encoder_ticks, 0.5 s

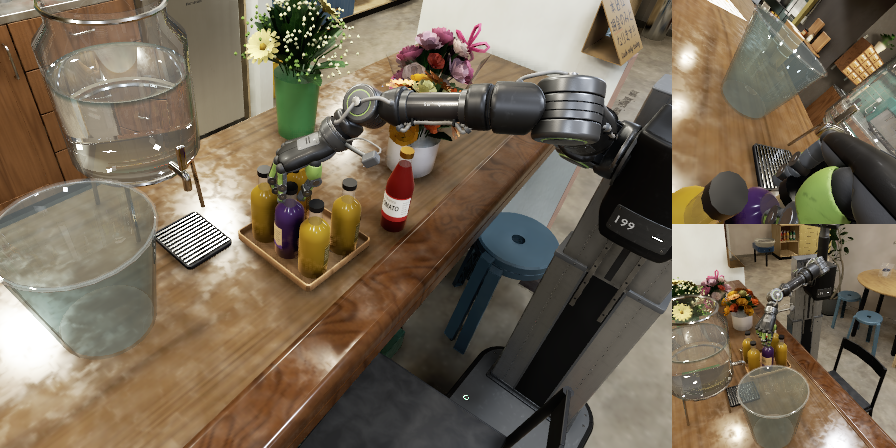R joints 125 -5 -67 93 -90 40 125, 486 -511 159, 7 -7 -100, 75 -65 10, 22, tips 16 31 113, 25 69 114, 5 70 114, -12 48 55, -26 46 50. Torso joints 827. Camera 986 -6 744, -58 -46 -68, -67 74 7
3465,1992,1285,3104,1025,2509,3470,22,16,31,113,25,69,114,5,70,114,-12,48,55,-26,46,50,827

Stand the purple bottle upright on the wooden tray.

3462,1993,1288,3104,1029,2505,3467,29,16,27,112,25,73,114,5,74,114,-12,48,55,-25,46,50,827
